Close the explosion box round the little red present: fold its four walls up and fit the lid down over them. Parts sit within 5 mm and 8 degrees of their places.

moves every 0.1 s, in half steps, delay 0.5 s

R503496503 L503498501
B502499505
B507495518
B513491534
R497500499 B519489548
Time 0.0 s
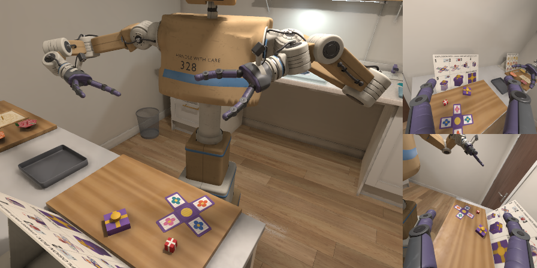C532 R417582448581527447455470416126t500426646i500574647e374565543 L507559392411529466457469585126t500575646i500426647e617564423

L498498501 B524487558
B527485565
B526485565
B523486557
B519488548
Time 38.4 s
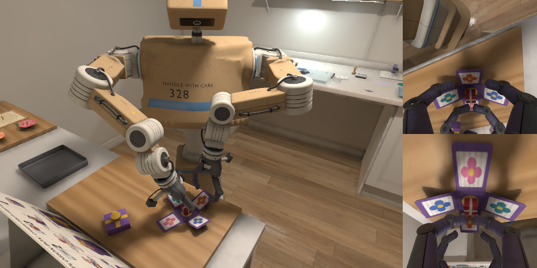C532 R490652395535590526440500580006t500488630i500511631e427562410 L503651404485598489560500420053t500535634i500465635e564566414

R466500477492498512500 L474496480492500510500t500491500i500509499
R466498477492498512500 L474498480492500512500t500497499i500501498
R464500475490500512500 L474498480490498512500t500501500i500503500
R466502477490500512500 L474500482492498510500t500499500
R468504479492498510500 L474506482492500510500t500497501
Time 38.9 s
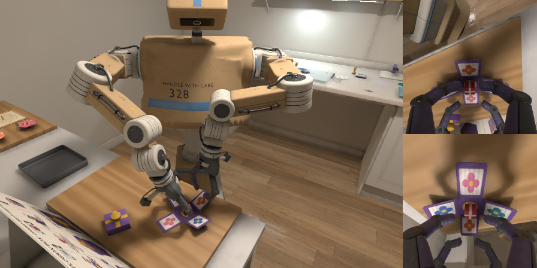C532 R485651391530593522440500580052t500465634i500533635e427559411 L500648401481597486560500420026t500523630i500480631e564565414

R476512486494498508500 L480510484494500508500t500495500i500502500
R486518492496500506500 L486512490496498506500t500499500i500502499
R494520498 L490512494496500504500t500498498i500505497
R498518502 L492510496496500504500t500500499i500502499
R500514502 L496508498t500498499i500503498
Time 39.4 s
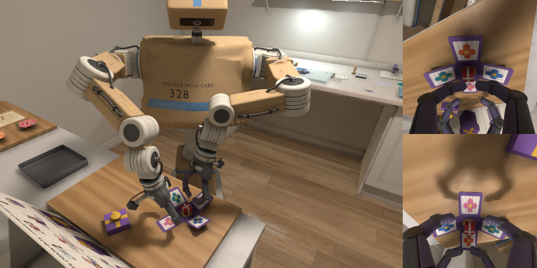C532 R476652383520597515439500580053t500465634i500534635e428556411 L492649395472594479560500420012t500517630i500488631e563567414

R500512504 L500508500t500498501i500498501
R500512504 L500508502
R500510504 L502508504i500497502
R500506504 L502506504
R500504502 L500504502
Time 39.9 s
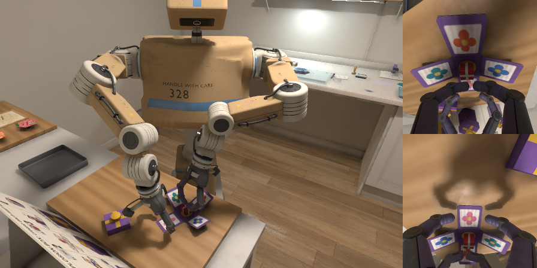C532 R473657381516598513439500579053t500465634i500534635e430559411 L489652392468592475561500420005t500513629i500491629e562571415

hold
Lt500501501
Rt500499500
hold
R500500504t500504497i500494496
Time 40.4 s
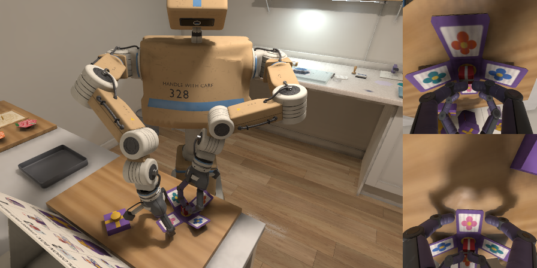C532 R473660381516598513439500579053t500465634i500535635e430561410 L489655392468591475561500421005t500511630i500489630e562573415

R500502504t500501500i500498500
R500504504t500503499i500496499 Li500499501
Rt500502499i500496499 Lt500501502
R500504504i500496499
Rt500502499 Lt500502502i500499502
Rt500504498i500495497
Li500498502
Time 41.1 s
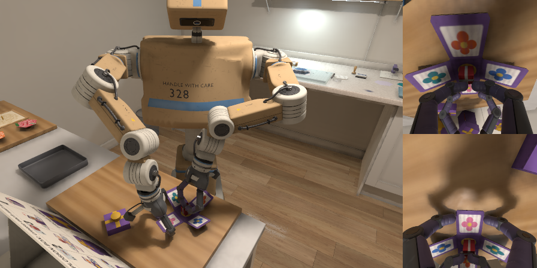C532 R473661381516598513439500579048t500468632i500532633e431562410 L488655392468591475561500420005t500511629i500490630e562573415

Lt500502502
hold
Rt500503499
Ri500495499
R500492504
R500486504
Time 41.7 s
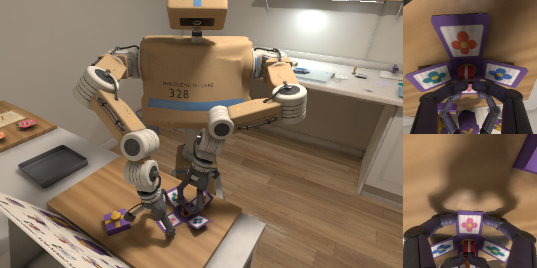C532 R473661381516598513439500579045t500469630i500530630e431562410 L488655392468591475561500420005t500511630i500490630e562573415

R502480504 Li500497502
R504476506 Lt500503503
R506472508t500505499i500494499
R508472510
R512472512
R514470512
R516474514
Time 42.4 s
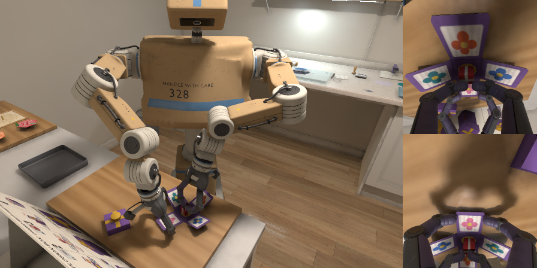C532 R473659381516598513439500579045t500469630i500530631e430561411 L488655392468591475561500420005t500511630i500490630e562573415

R516476514
R514480514
R512484512
hold
hold
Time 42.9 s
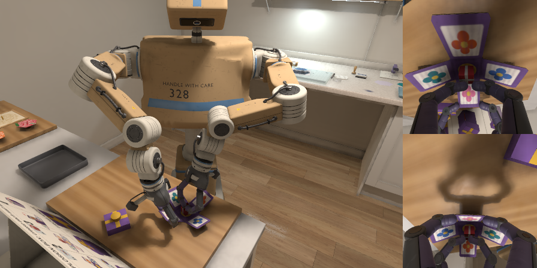C532 R475652383516598513439500579044t500469631i500530631e430556411 L488655392468591475561500420005t500511630i500489631e562573415

R494500498
R488506496
R486508494
R488508494
R494504498
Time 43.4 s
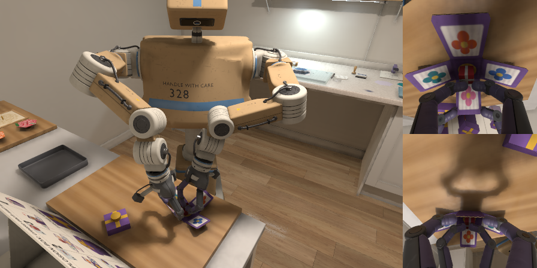C532 R479648386516598513439500579044t500470631i500530631e431553411 L488655392468591475561500420005t500511630i500489631e562573415

R498500502 Lt500504502
hold
hold
Rt500502499i500497499
Rt500501500i500499500
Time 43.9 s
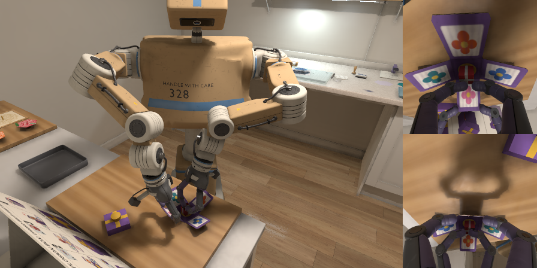C532 R477651384516598513439500579044t500470631i500530631e430555411 L488655392468591475561500420005t500511630i500489631e562573415

Rt500498500i500502500 Lt500502502
Rt500495501i500505502
Rt500492505i500507505 Lt500501502
Rt500495504i500505504 Li500498501
Rt500498503 Lt500499499
Ri500500501 Lt500498498
R500488506500504498500t500501500i500499500
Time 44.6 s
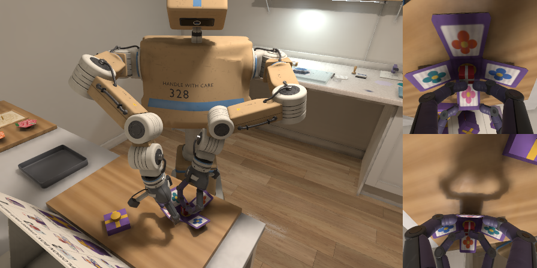C532 R476651384516598513439500579045t500469631i500530631e430555411 L488655392468591475561500420007t500513630i500489631e562573415

R498472510498512496500
R490468518498528494500 L502500504t500498499
R481476530500548488500 Lt500499499i500499501
R479484538498562484500 Lt500497498i500503499
R479490540498566484500 Lt500495497i500506497
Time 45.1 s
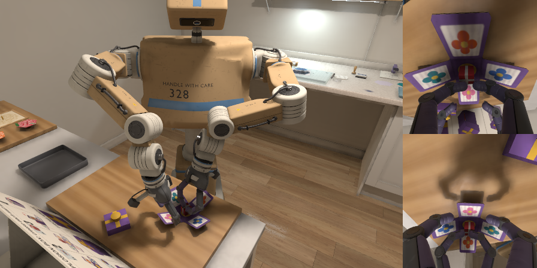C532 R476651384516598513439500580057t500463636i500537636e430555411 L488655392468591475561500420008t500513631i500489630e562573415

R483492542498568484500 Li500507497
R487496540498564484500
R495500540498564482500 Lt500500501i500500501
R505504540498566482500 Lt500503502i500495503
R519508540500566484500
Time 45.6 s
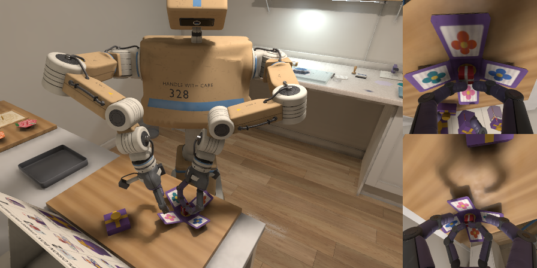C532 R473645390529596501476506597056t500464635i500536636e411554413 L488655392468591475561500421006t500512630i500489630e562573415

R531514539500568484500
R535516535498560486500 Li500496503
R533514531498550488500
R526510522498536490500 Li500496502
R518506516498526494500 Li500496502
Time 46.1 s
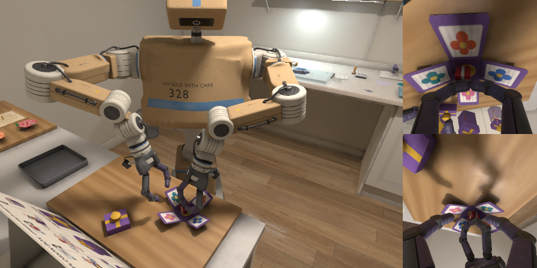C532 R471645400538590477539507592056t500464635i500536636e395560418 L488655392468591475561500421001t500510629i500492629e562574415

R510502510498516498500
Li500496503
hold
R500498502500500500500
hold
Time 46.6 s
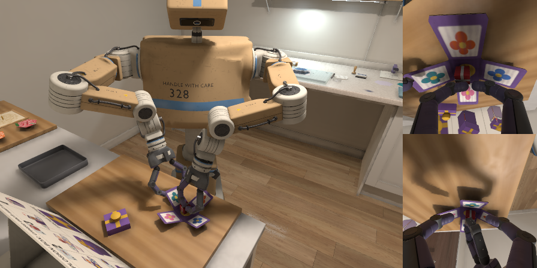C532 R479649407534585460576500565056t500464635i500536636e411566412 L489655392468591475561500421004t500511630i500490630e562573415

Li500497503
Rt500496502i500503502
Rt500480505i500519506
Rt500457502i500543504
Rt500449493i500554494 Li500496503
